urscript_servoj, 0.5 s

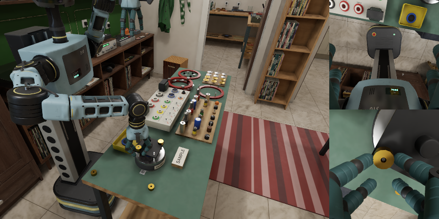R joints 100 54 -110 93 -84 78 -162, 507 -284 104, 0 0 -100, 94 34 0, 22, tips 19 -19 131, 19 19 131, -19 18 131, -19 -18 131. L joints 154 -6 -128 47 -18 111 -46, 412 0 510, 0 0 -100, 0 -100 0, 112, tips 19 66 131, 19 -66 131, -19 -66 131, -19 66 131. Torso joints 675. Base. Camera 702 -811 680, -14 82 -56, 98 19 3
servoj([1.7528, 0.9435, -1.9225, 1.6248, -1.4708, 1.3609, -2.8358]) # right
rq_move(205) # right
set_thumb([0.019, -0.019, 0.131]) # right
set_index([0.019, 0.019, 0.131]) # right
set_middle([-0.019, 0.018, 0.131]) # right
set_ring([-0.019, -0.018, 0.131]) # right
servoj([2.6844, -0.1060, -2.2261, 0.8172, -0.3213, 1.9373, -0.8052]) # left
rq_move(0) # left
set_thumb([0.019, 0.066, 0.131]) # left
set_index([0.019, -0.066, 0.131]) # left
set_middle([-0.019, -0.066, 0.131]) # left
set_ring([-0.019, 0.066, 0.131]) # left
set_torso([0.675])
set_base([0.000, 0.000, 0.0000])

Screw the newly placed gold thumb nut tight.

servoj([1.7587, 0.9362, -1.9295, 1.6185, -1.4656, 1.3587, -2.9309]) # right
rq_move(251) # right
set_thumb([0.018, 0.004, 0.120]) # right
set_index([0.019, -0.017, 0.112]) # right
set_middle([-0.019, -0.014, 0.114]) # right
set_ring([-0.019, 0.014, 0.114]) # right
servoj([2.6840, -0.1076, -2.2259, 0.8135, -0.3210, 1.9400, -0.8054]) # left
set_base([0.000, 0.000, 0.0003])
